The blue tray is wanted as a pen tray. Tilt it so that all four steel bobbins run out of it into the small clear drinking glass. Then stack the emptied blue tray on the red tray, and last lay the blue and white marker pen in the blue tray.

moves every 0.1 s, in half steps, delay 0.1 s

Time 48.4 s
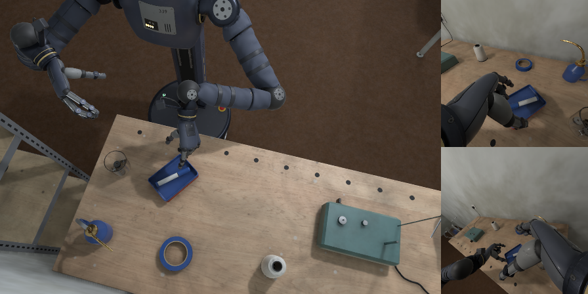C569 R416689362584555497497500400096t515488623i521606624m504606625r487607622l472604602e341728421 L463749340452584474452500588058t515503624i515404625m506456574r490460566l478461559e547740391

hold
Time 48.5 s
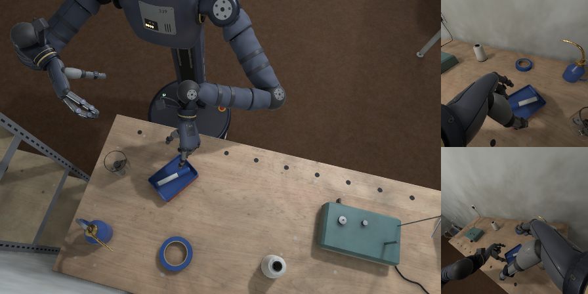C569 R416689362584555497497500400096t515488623i521606624m504606625r487607622l472604602e341728421 L463749340452584474452500588058t515503624i515404625m506456574r490460566l478461559e547740391

done
